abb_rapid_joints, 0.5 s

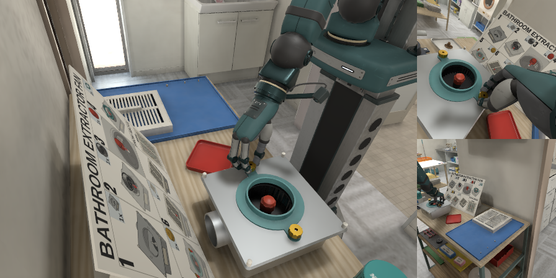R joints -23 34 117 -10 17, 557 240 103, -2 18 -98, 99 17 1, 13, tips 14 32 124, 21 61 126, 4 60 124. Torso joints 713. Base. Camera 837 544 496, -38 -67 -64, -89 45 5
MoveAbsJ [-23.2,34.4,116.6,-9.6,17.0], vmax, fine, tool0;
g_MoveTo 13.5;
Set_thumb [14.0,32.5,124.1];
Set_index [21.0,61.4,125.8];
Set_middle [4.0,60.4,124.3];
Set_torso [713.2];
Set_base [0.0,0.0,0.0];

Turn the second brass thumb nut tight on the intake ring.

MoveAbsJ [-21.5,36.2,125.2,-28.0,65.7], vmax, fine, tool0;
g_MoveTo 0.0;
Set_thumb [16.6,44.3,120.4];
Set_index [20.3,52.6,123.0];
Set_middle [4.3,58.4,124.3];
